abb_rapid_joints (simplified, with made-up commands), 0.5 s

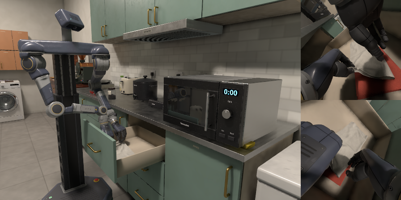R joints -48 25 -49 59 0 -75 89, 201 184 704, -31 -3 -95, 94 10 -32, 16, tips 15 31 124, 21 63 125, 4 62 125, -13 63 122, -28 64 109. L joints -9 -50 11 89 11 9 1, 203 280 692, 20 4 -98, -97 -13 -21, 0, tips 12 -39 125, 19 -51 126, 4 -51 126, -13 -47 121, -27 -49 109. Torso joints 645. Camera 1411 -347 1271, -78 59 -19, 60 80 0
T_ROB_R: MoveAbsJ [-48.4,25.1,-49.4,58.8,0.1,-75.0,88.9], v10, fine, tool0;
T_ROB_R: g_MoveTo 16.3;
T_ROB_R: Set_thumb [15.1,31.3,124.0];
T_ROB_R: Set_index [20.7,62.9,125.5];
T_ROB_R: Set_middle [4.0,62.3,125.3];
T_ROB_R: Set_ring [-12.7,62.7,121.7];
T_ROB_R: Set_little [-27.7,63.8,108.9];
T_ROB_L: MoveAbsJ [-8.9,-49.9,11.4,89.1,11.3,8.5,0.9], v10, fine, tool0;
T_ROB_L: g_MoveTo 0.0;
T_ROB_L: Set_thumb [12.4,-38.8,125.4];
T_ROB_L: Set_index [19.3,-50.5,125.6];
T_ROB_L: Set_middle [4.4,-51.5,126.4];
T_ROB_L: Set_ring [-12.5,-47.1,121.4];
T_ROB_L: Set_little [-27.3,-48.6,108.8];
Set_torso [644.8];

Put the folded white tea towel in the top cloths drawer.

T_ROB_R: MoveAbsJ [-46.2,23.9,-49.1,66.9,-0.8,-81.8,86.9], v80, fine, tool0;
T_ROB_R: g_MoveTo 15.7;
T_ROB_R: Set_thumb [15.2,30.9,124.0];
T_ROB_R: Set_index [20.7,62.6,125.5];
T_ROB_R: Set_middle [4.0,62.4,125.5];
T_ROB_R: Set_ring [-12.8,62.8,121.7];
T_ROB_R: Set_little [-28.1,63.3,109.2];
T_ROB_L: g_MoveTo 0.1;
T_ROB_L: Set_thumb [17.4,-64.0,115.6];
T_ROB_L: Set_index [19.4,-37.2,120.5];
T_ROB_L: Set_middle [4.7,-43.7,122.5];
T_ROB_L: Set_ring [-12.4,-46.8,122.0];
T_ROB_L: Set_little [-27.2,-48.5,108.7];
